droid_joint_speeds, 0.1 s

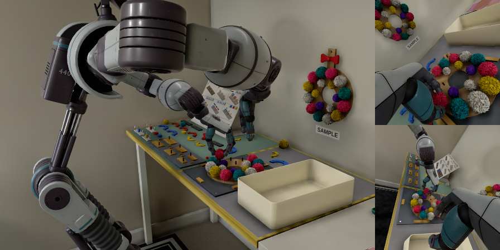R joints 65 104 -53 132 116 -45 -41, 440 -380 258, 0 0 -100, 50 86 0, 49, tips 21 23 153, 33 93 154, 9 93 154. L joints 82 34 -89 127 27 -76 66, 521 -65 69, 0 1 -100, -87 49 1, 28, tips 21 -33 153, 34 -82 154, 9 -82 154. Torso joints 481. Base. Camera -213 -1273 620, 42 86 -29, 89 -45 -5

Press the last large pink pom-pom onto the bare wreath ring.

[0.00, 0.00, 0.01, 0.01, -0.01, 0.00, 0.01, 0.59, 0.000, 0.000, 0.000, 0.000, 0.000, 0.000, 0.000, 0.000, 0.000, 0.00, 0.01, 0.00, 0.00, 0.00, 0.00, 0.00, 0.88, 0.001, -0.027, -0.008, 0.001, 0.012, 0.000, 0.000, 0.012, -0.004, 0.000, 0.000, 0.000, 0.00]
